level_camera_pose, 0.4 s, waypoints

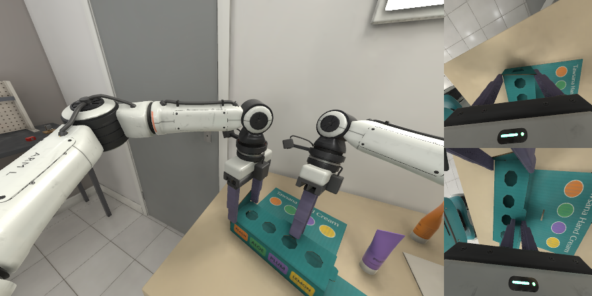R 185 351 268, -24 94 -24, 67 34 66, 16. L 62 344 334, -2 100 2, 71 0 71, 88. Base. Camera 1272, 0 44 90, 100 0 0
R546588317476594476567534566016 L516586333498600502571500571088 B500500500

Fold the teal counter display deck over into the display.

R547585315476594476567534566027 L516586332496600504571500570083
